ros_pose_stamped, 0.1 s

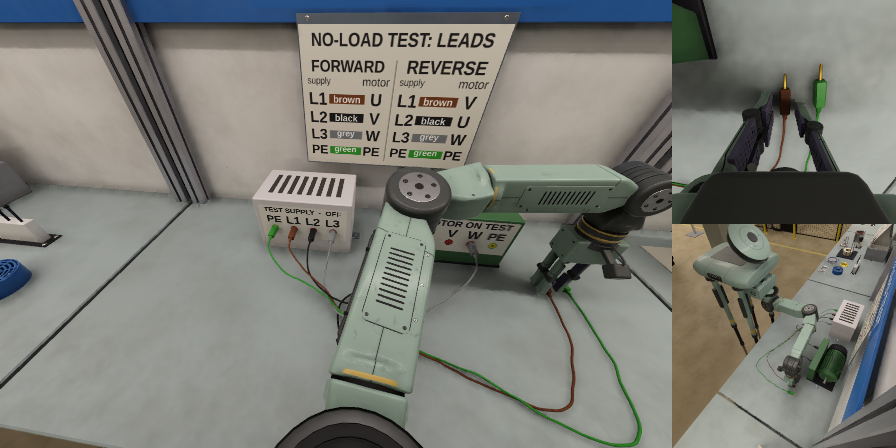R 628 -429 30, 0 0 -100, -1 -100 0, 28. Base. Head 7 40. Camera 241 10 477, 76 9 -64, 12 -99 0
pose: {position: {x: 0.6277, y: -0.4289, z: 0.0299}, orientation: {x: 1.000, y: -0.003, z: -0.001, w: 0.001}}
gripper: {position: 0.0283}
base: {forward: 0.0000, left: 0.0000, turn_left: 0.000}
head: {pan: 0.121, tilt: 0.693}

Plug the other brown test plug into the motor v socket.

pose: {position: {x: 0.6277, y: -0.4289, z: 0.0209}, orientation: {x: 1.000, y: -0.003, z: -0.001, w: 0.001}}
